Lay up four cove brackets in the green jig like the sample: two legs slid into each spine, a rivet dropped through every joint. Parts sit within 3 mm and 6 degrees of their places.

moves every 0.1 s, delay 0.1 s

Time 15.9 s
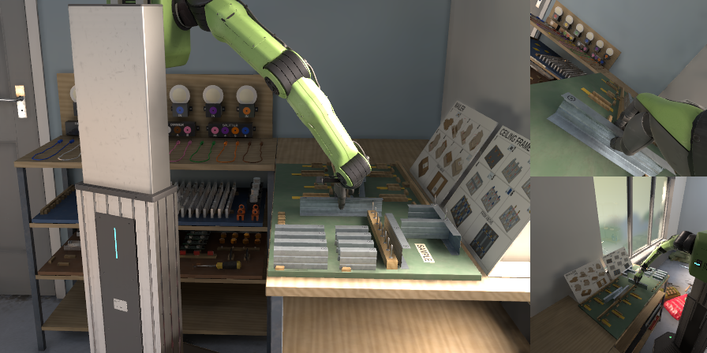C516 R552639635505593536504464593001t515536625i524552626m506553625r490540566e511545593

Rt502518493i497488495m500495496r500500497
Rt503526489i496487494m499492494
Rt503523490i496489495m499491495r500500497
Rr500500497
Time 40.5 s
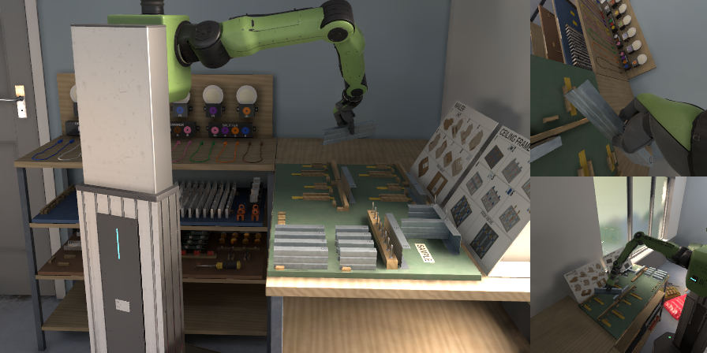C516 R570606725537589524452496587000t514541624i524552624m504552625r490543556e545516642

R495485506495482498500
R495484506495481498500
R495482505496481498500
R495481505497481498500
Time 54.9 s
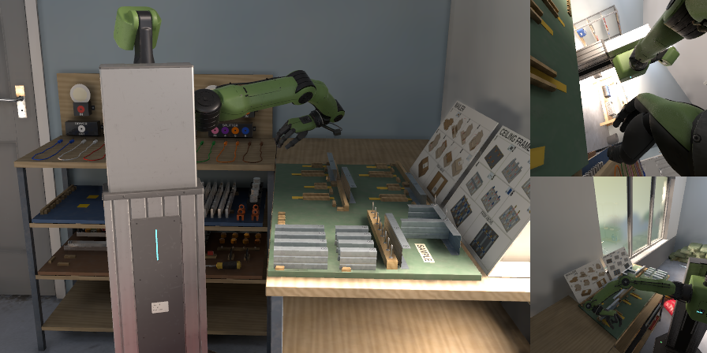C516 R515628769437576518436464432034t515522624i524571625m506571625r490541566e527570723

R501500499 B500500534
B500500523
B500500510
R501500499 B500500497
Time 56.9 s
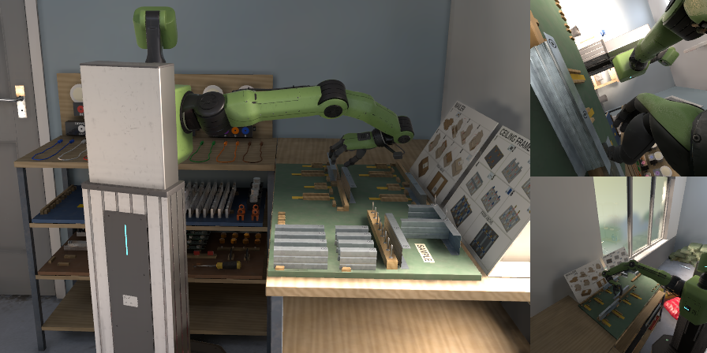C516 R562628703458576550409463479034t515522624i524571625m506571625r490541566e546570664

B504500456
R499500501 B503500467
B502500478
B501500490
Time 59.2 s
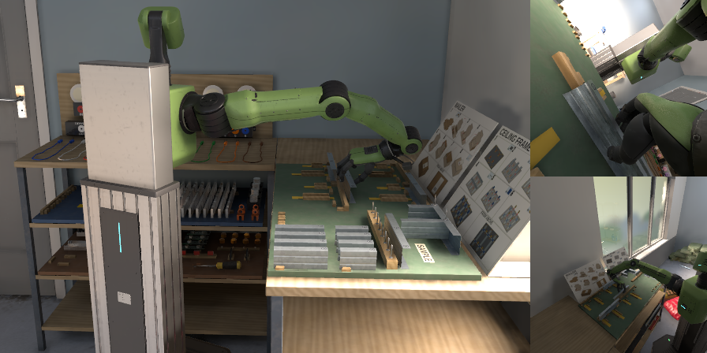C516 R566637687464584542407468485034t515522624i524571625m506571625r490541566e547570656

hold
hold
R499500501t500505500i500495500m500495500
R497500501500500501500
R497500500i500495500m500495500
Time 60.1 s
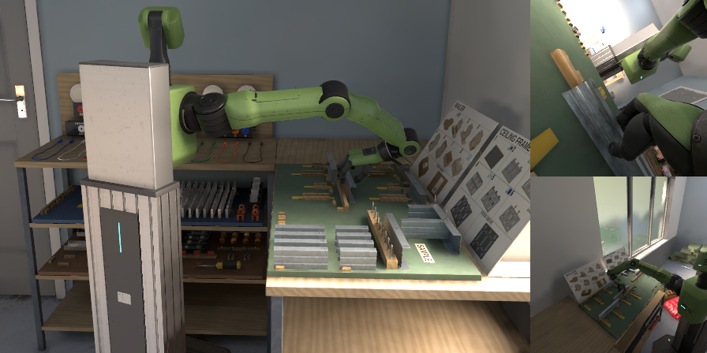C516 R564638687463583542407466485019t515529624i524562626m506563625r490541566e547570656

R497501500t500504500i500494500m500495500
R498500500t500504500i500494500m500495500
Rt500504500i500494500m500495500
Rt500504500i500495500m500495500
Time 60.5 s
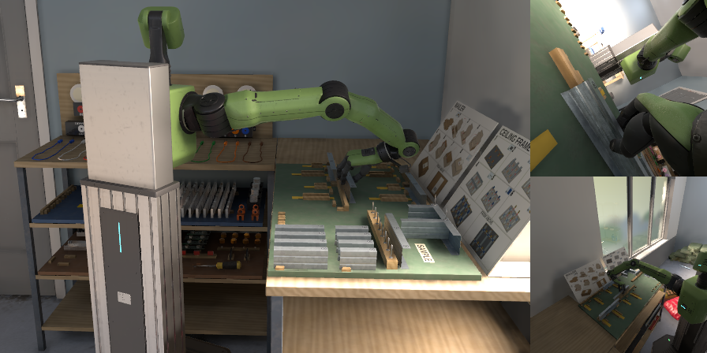C516 R563638687462583542407465485006t515534624i524555626m506556626r490541566e547570655

R499500500500500500500t500504500m500495500
Rt500501500i499497499m500499500
Rt501510497i498492497m500497498r500500499
Rt502520492i497488495m500493495r500500497
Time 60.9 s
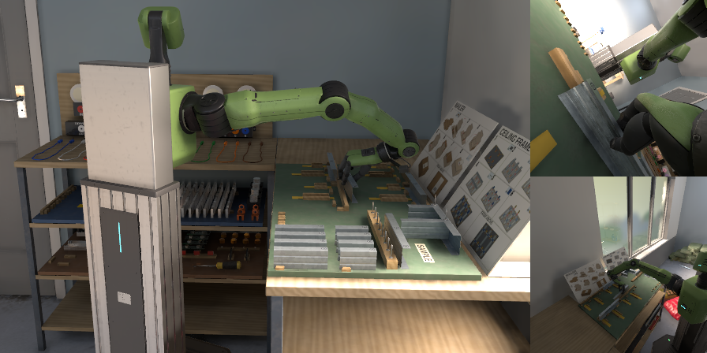C516 R563638687462583542407465485001t515535625i524552626m506552626r490541566e547570655

Rt503526489i497488495m499490494
Rt503524489r500500497
Ri496488495m499490494r500500497
hold
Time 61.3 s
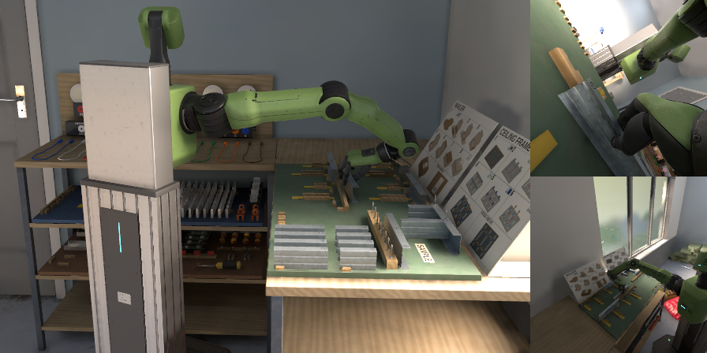C516 R563638687462583542407465485000t515539623i524550625m505551624r490541562e547570655

Rt503523490r500500497
hold
Rm499490495r500501497
hold
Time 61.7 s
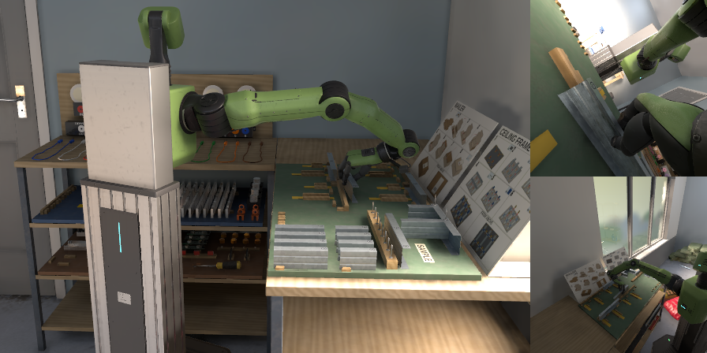C516 R563638687462583542407465485000t515538623i524550625m506551624r490541559e547570655

hold
Rr500501498
R500499500
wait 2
R500494500501500501500
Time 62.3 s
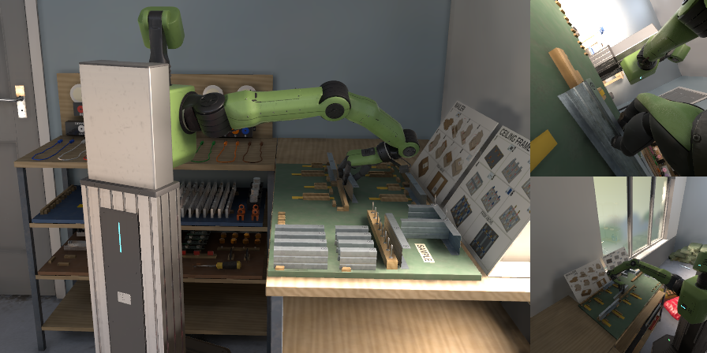C516 R563638687462583542407465485000t515538623i524550625m503550624r490542556e547570655

R500488500501500502500
R500483499500500503500
R500480499501501503500
R500482500503502503500
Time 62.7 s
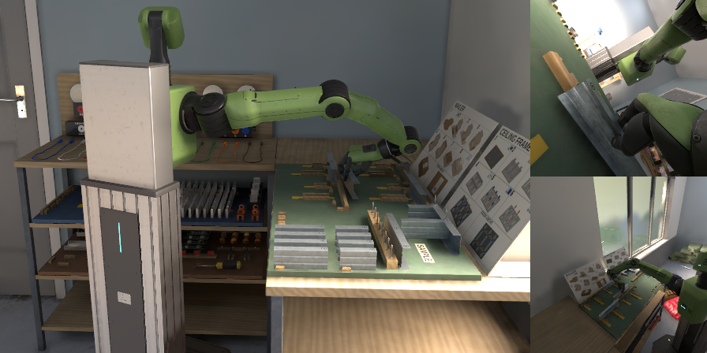C516 R563634687460581542408463485000t515538623i524550625m503550624r490542556e546569654

R500487499505503502500t503523490i496487494r500501500
hold
R499498500
hold
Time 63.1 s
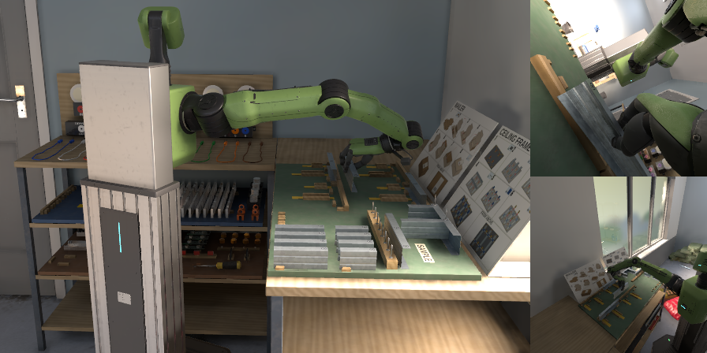C516 R564628687460578548409461486000t514538623i522549625m503550624r490543555e546568650

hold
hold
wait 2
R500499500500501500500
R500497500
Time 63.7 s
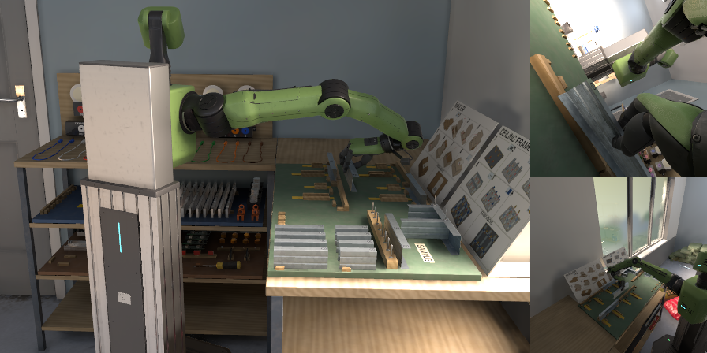C516 R563628687459578548409461486000t514539623i522549625m503550624r490543556e546568650

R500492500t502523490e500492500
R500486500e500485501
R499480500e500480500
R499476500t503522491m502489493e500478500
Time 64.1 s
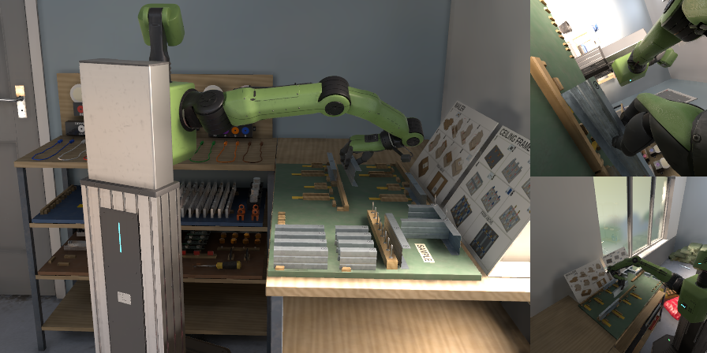C516 R564624687460578548409461487000t513539623i522549625m503551625r490543556e546565650

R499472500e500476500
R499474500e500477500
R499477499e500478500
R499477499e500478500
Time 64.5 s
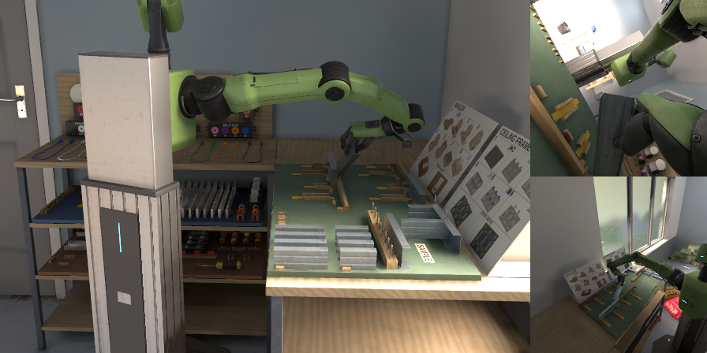C516 R564613687460578548409461487000t512539623i522549625m503551625r490543556e546555650

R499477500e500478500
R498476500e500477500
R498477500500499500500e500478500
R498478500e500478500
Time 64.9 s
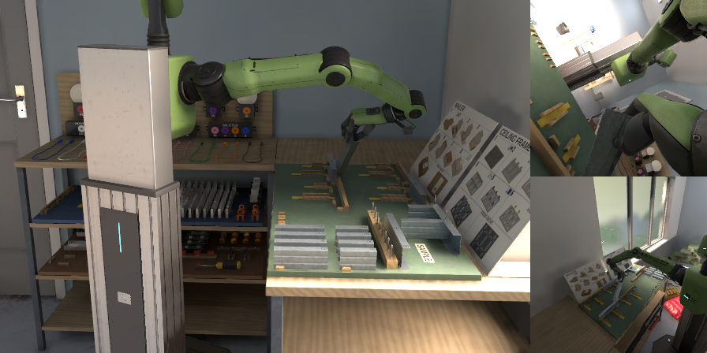C516 R564605687460578548409461487000t512539623i522549625m503551624r490543556e546545650

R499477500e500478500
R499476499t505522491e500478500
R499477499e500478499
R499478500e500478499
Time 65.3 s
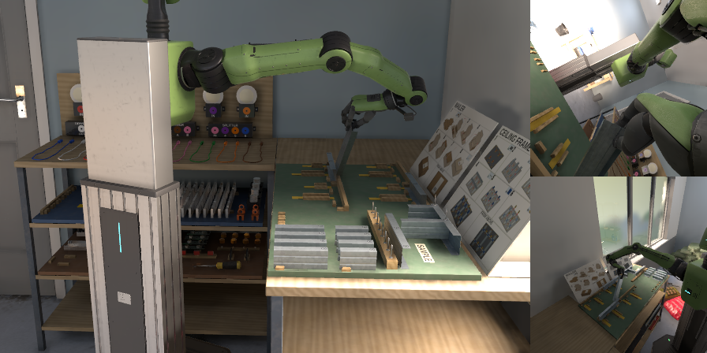C516 R564594687459578548409461486000t512539623i522549625m503551624r490543556e546535650

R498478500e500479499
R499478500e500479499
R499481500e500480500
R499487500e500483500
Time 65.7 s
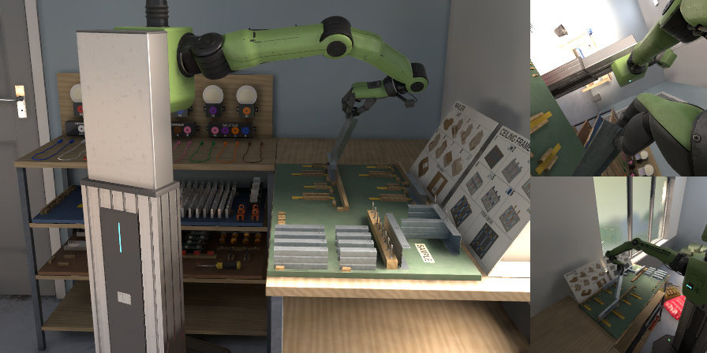C516 R564585687459578548409461486000t512539623i522549625m503551624r490543556e546525650

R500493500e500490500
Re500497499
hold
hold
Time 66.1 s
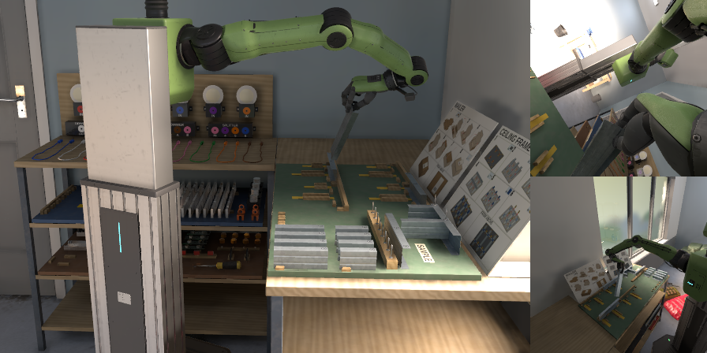C516 R563581687460578548409461487000t512539623i522549625m503551624r490543556e546521650

hold
hold
R499499500 B500500503
B500500515
B500500532
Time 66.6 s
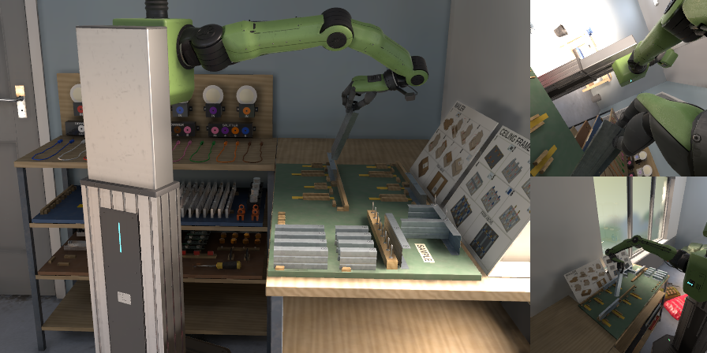C516 R563581687459578548409461486000t512539623i522549625m503551624r490543556e546521650

R499499502t506522491i497487494 B500500548
R499499504 B500500559
B500500567
R499499501 B500500569
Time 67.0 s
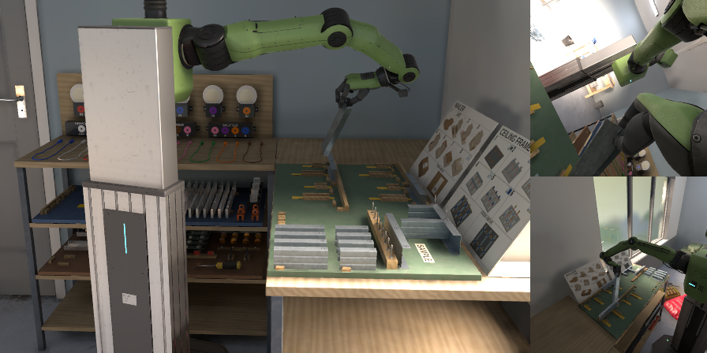C516 R559581706453578542412461475000t512539623i517550625m503550624r490543556e547521667

B500500568
B500500562
B500500553
B500500540
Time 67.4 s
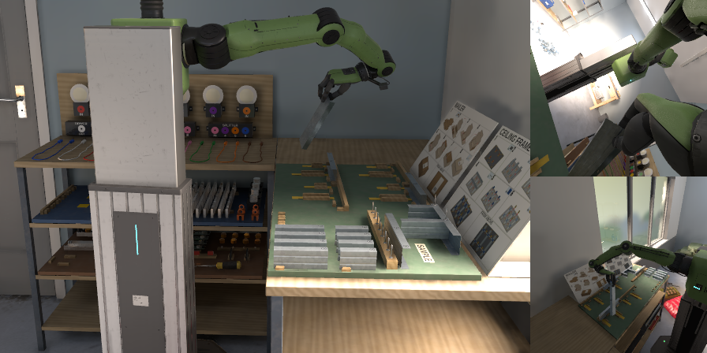C516 R548580734446578532418461457000t512539623i517550625m503550624r490543556e543521693

B500500524
R501500498t505522491m502490495
R502500497
hold
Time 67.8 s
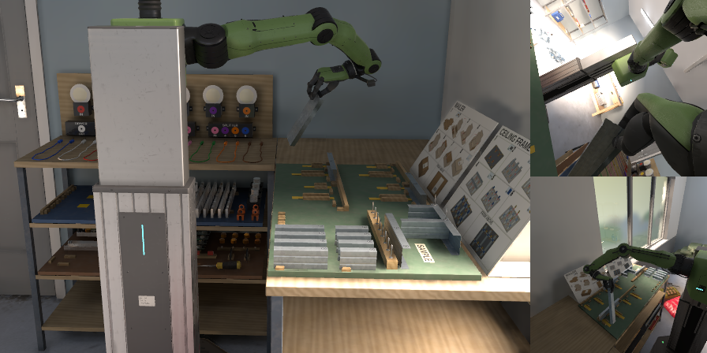C516 R541581745444578527422461451000t512539623i517550625m504550624r490543556e541521704

R500499500t504522491m499491495
hold
hold
hold
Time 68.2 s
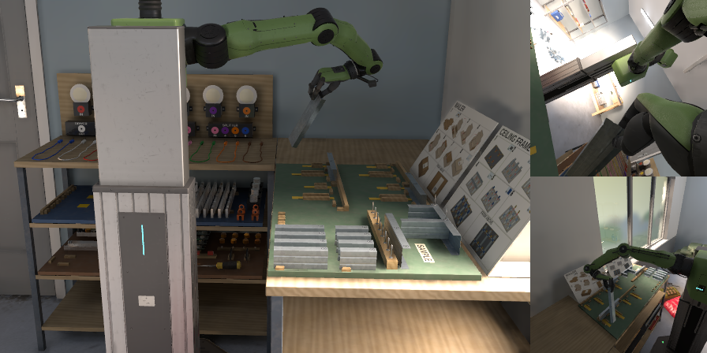C516 R542581744444578527422461451000t513539623i517550625m504550625r490543556e541521703

hold
R503503502501503499500
R506507505503507497500
R509512507505512496500t503522491i502485494
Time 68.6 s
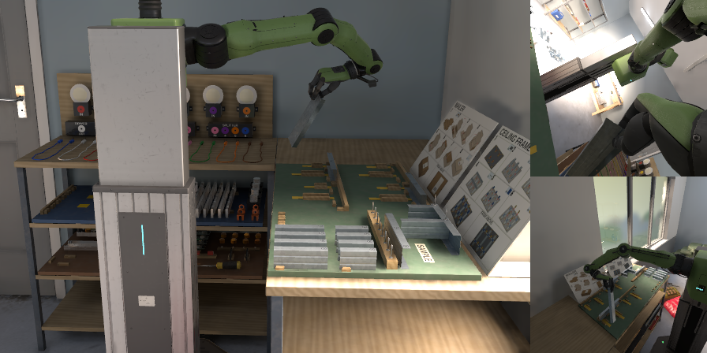C516 R543581745445578529421462452000t513539623i517550625m504550625r490543556e541521703

R513515509506515495500
R515516511506516494500i501486494
R516516512505517494500t501523490i498491496
R517515513505518495500i496495498m501490494
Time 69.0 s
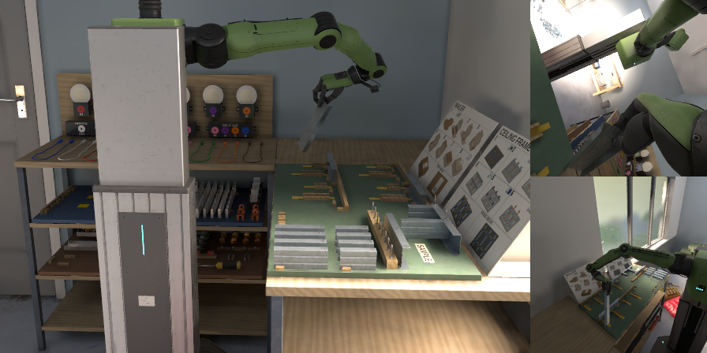C516 R548587749458579545410471467000t515538624i525547625m504551625r490543556e543524697

R518514513506518496500t503521491i496495498m501488493
R518514513506518496500t503519492i496491496
R519513513505518496500i496489495
R520512513504518497500
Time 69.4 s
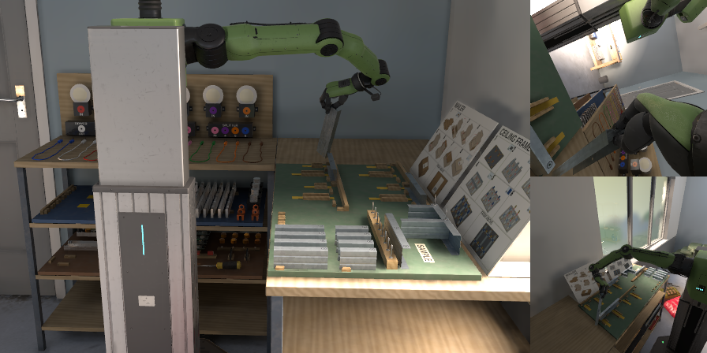C516 R557594755477577559403479490000t514542623i524548625m506551625r490543556e544529690

R520512513504518497500
R521512513505518498500
R521510512505519498500
R522509511504519498500
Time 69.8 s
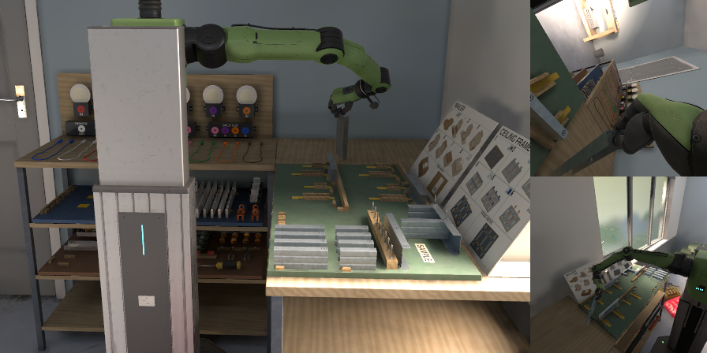C516 R566599761497574567403483515000t514542623i522549625m507550625r490543556e545535684

R521509511503519499500
R521510511504518500500
R522508511504518500500
R523508510503519500500
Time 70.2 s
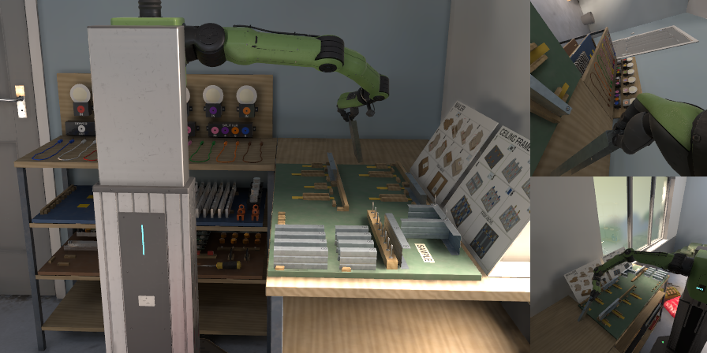C516 R576603766518570569410482541000t514542623i522549625m507550625r490543556e545541680

R523506509503519500500t503520491
R522506507504519500500
R522505506504519500500
R522506506503518501500
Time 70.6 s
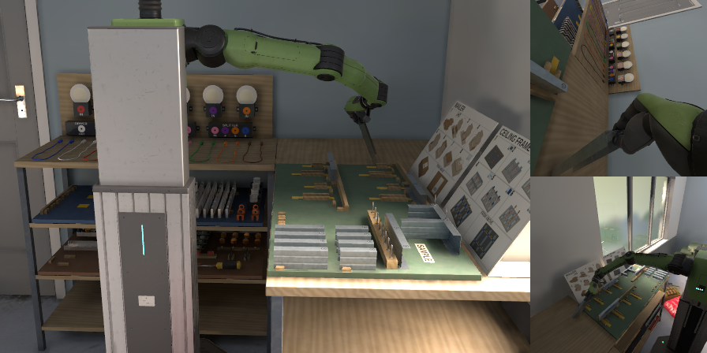C516 R587606769536567565425479563000t514542623i522549625m507550625r490543556e544546677

R522506506503518501500
R522504505503519501500
R522503503503519502500
R521502501503519502500
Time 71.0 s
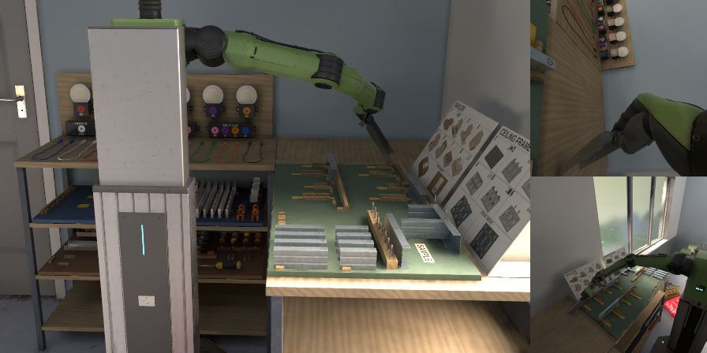C516 R597608771552565556446475580000t514541623i522549625m507550625r490543556e543552676

R521502501502519502500
R520501500502519502500
R520501499503518502500
R519499498503518502500
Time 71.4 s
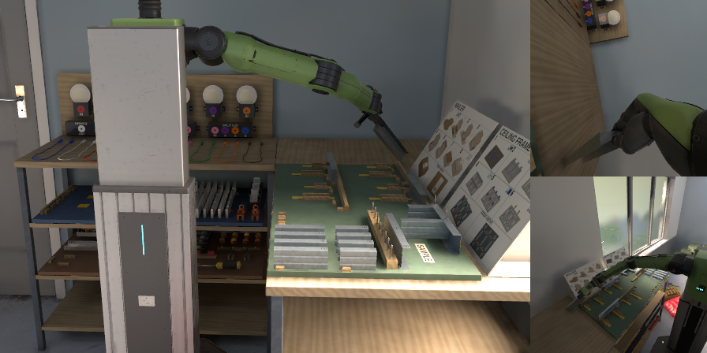C516 R607609770564565542471470591000t515541623i522550625m507550625r490543556e542556677

R518500496502519503500
R517498495502519503500
R516498494503518503500
R515496493503518502500m498487492
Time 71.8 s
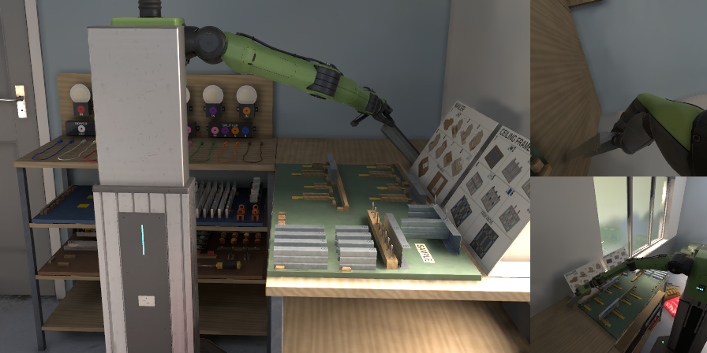C516 R615608768571566526498465594000t515541623i522550625m507550625r490543556e541560678

R514496491502519502500
R513496490502519502500
R511495489503519503500
R510494488503518503500t501513495i499491496m498490494
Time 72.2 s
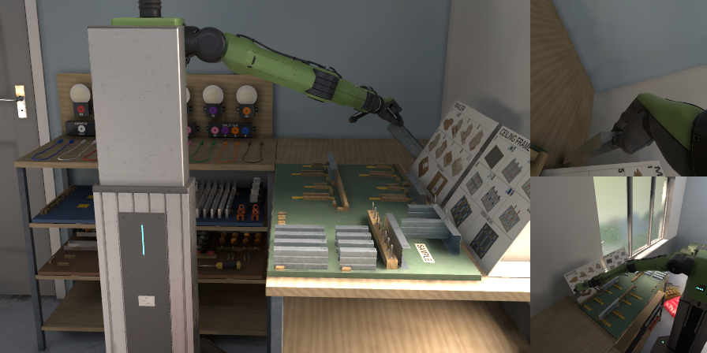C516 R622607764573568509525461589000t515541623i522550625m507550625r490543556e540562680

R509494487503518502500
R507493486503519502500i499491497m500492496
R506493486503519502500i498492497m503498499
R505492485503519502500
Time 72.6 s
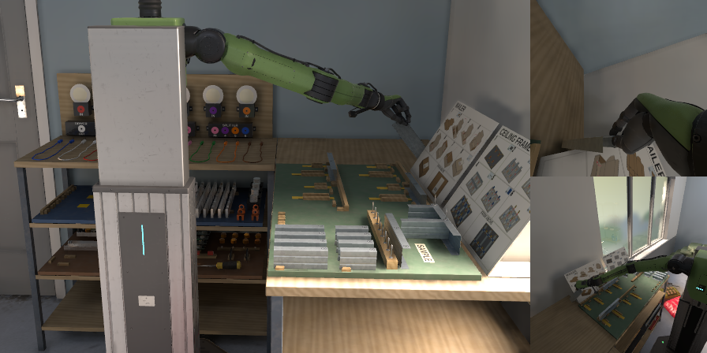C516 R625604758570571493550459576000t515541623i524550626m503547623r490543556e540563682

R503492483502519502500m500495497
R501490482502519502500
R499490482502519502500
R497490482502519502500
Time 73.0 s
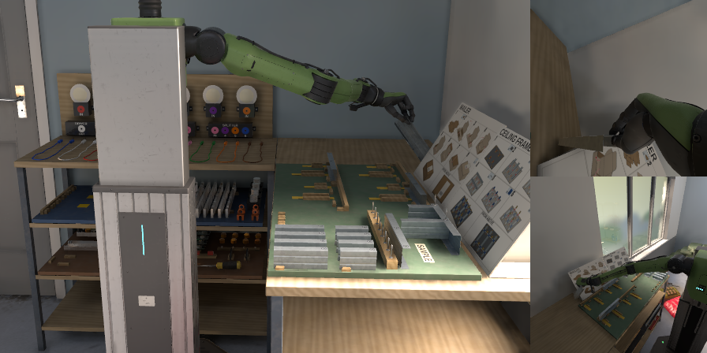C516 R627602751564574479568458560000t516541623i525550626m506548624r490543556e539564685

R496491482502518502500
R497494487501511501500
Rt500515494i497490496
R499498498499501500500
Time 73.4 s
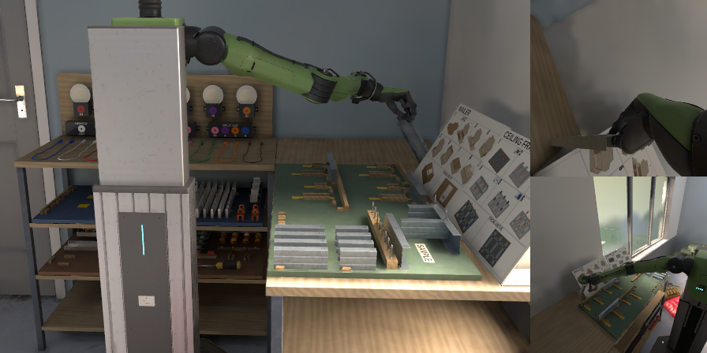C516 R625599744554577467583459539000t515541623i525550626m505548624r490543556e539564687

hold
hold
hold
R496496491501508501500
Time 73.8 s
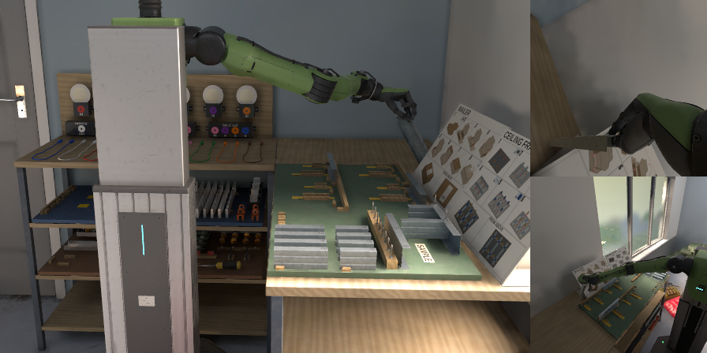C516 R625598744554577466583459538000t516541623i525550626m505548624r490543556e539564687

R492492484502516502500
R490490482502518503500
R489491482501518503500
R489492484501515502500t500516494i495490496m500493496
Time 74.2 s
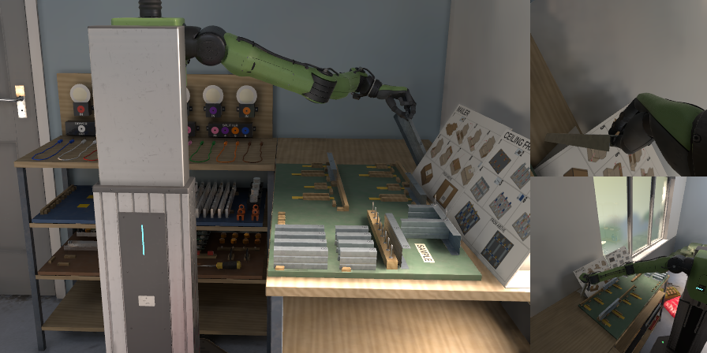C516 R623597740547579461588460525000t516541623i526550626m505549625r490543556e539564689

R491494488500511502500m500492495
R495496493500506501500t501516493i496489496m499490494
Ri496487495
hold
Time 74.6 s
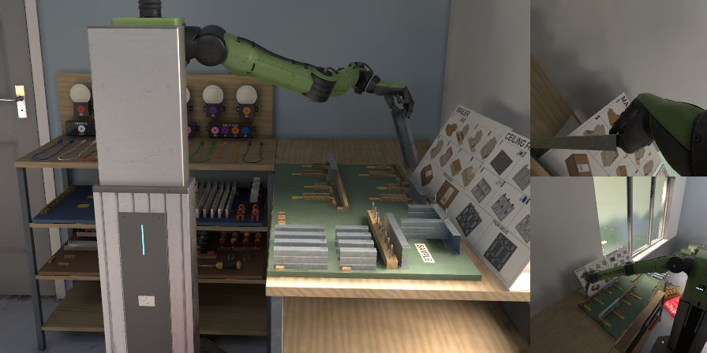C516 R619594734536582455593463506000t516541623i525551626m506550625r490543556e539563691

Rt501520492m501492495
Rt501521491
hold
Rm501491494
hold
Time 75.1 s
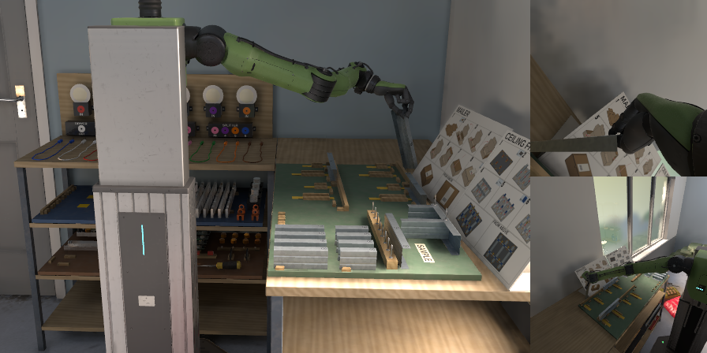C516 R619594734536582455593463506000t516541623i526549625m504549625r490543556e539563690

hold
R499500499e500502500
R499505499e500507500
R499512499e500514500
